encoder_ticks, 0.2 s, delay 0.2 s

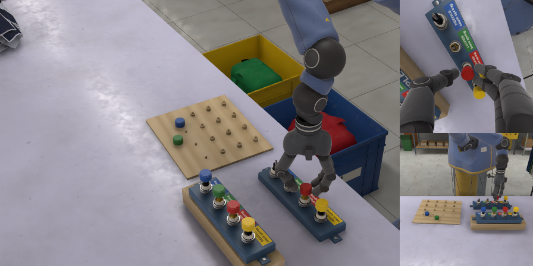R joints -35 132 27 117 -60 23 36, 658 -424 995, 0 1 -100, -34 94 1, 31, tips 0 -27 176, 15 26 179, -15 26 178. Torso joints 625. Base. Camera 1848 -162 2124, -71 -32 -62, -38 92 -4
1648,3549,2360,3378,1362,2306,2453,31,0,-27,176,15,26,179,-15,26,178,625,0,0,2048

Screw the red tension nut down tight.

1665,3577,2320,3380,1404,2315,1947,31,0,-27,176,15,26,178,-15,26,178,626,0,0,2048
